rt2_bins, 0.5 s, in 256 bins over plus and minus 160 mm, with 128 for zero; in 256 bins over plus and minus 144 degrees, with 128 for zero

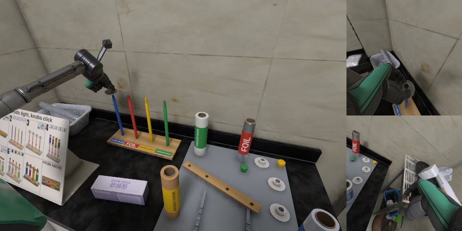R 394 -301 1102, 0 0 -100, 99 -14 0, 11, tips 14 28 124, 15 65 125, 7 44 74, -10 41 66, -22 39 60. L 580 627 1078, 57 -3 -82, -5 -100 0, 10, tips 16 -30 124, 16 -64 125, 6 -45 63, -10 -43 56, -22 -42 51. Base. Head 29 28. Camera 117 44 1361, 73 43 -54, 48 -88 -4

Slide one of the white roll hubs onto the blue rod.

0 128 128 128 128 128 128 225 128 128 128 128 128 128 128 128 128 128 128 128 128 128 128 130 129 103 128 128 128 255 128 128 128 128 128 128 128 128 128 128 128 128 128 128 128 128 128 128 128 128
